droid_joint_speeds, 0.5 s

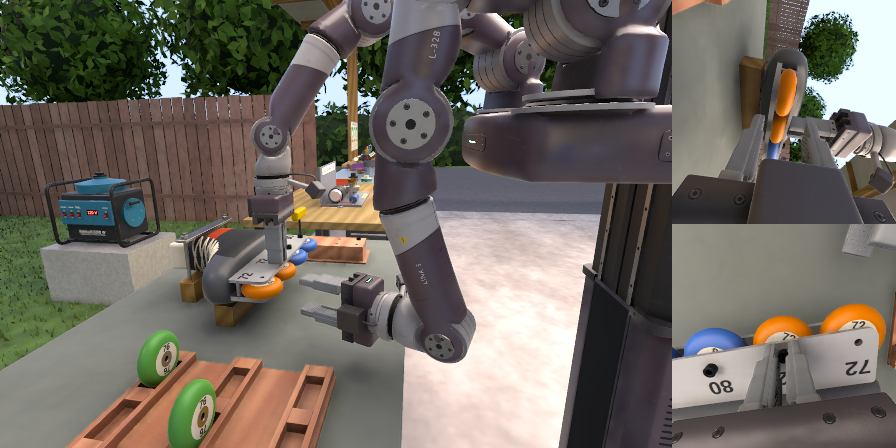R joints -27 58 25 63 0 35 25, 487 31 121, 0 0 -100, -3 100 0, 11. L joints 3 74 84 40 -23 -108 83, 394 124 90, 95 -32 0, 0 0 100, 42. Torso joints 873. Base. Camera 226 653 353, 22 -94 -25, -98 -22 -2

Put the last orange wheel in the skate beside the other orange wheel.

[0.00, 0.00, 0.00, 0.00, 0.00, 0.00, 2.23, 1.00, 0.00, 0.00, 0.00, 0.00, 0.00, 0.00, 0.00, 0.55, 0.000, 0.000, 0.000, 0.000]
